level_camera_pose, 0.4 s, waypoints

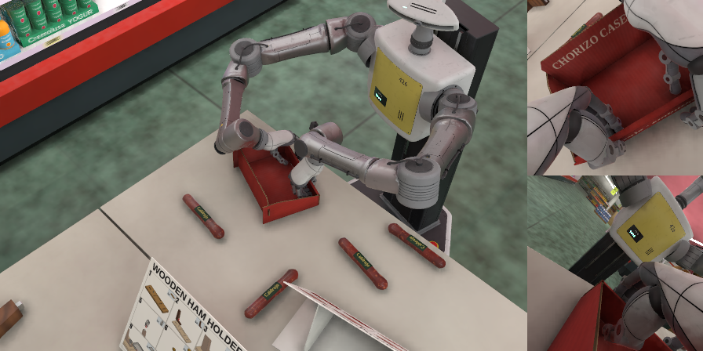R 90 1486 1337, 36 93 -5, 86 -31 42, 30, tips 15 28 134, 24 74 135, 7 74 135, -11 75 131. L 140 1486 1219, 31 93 20, 85 -36 39, 6, tips 17 -39 133, 25 -60 135, 7 -62 133, -12 -61 129. Base. Camera 1512, 0 76 65, 100 0 0
R522872584536593495586469542030t500500500i500500500m500500500r500500500 L535871555531593520585464539006t500500500i500500500m500500500r500500500 B500500500

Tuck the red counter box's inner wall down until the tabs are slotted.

R522860584515598484591493540032t500498501i501501501m500502501r500501500 L535872555532593520584463539000t494473488i497518492m500507497r500505498
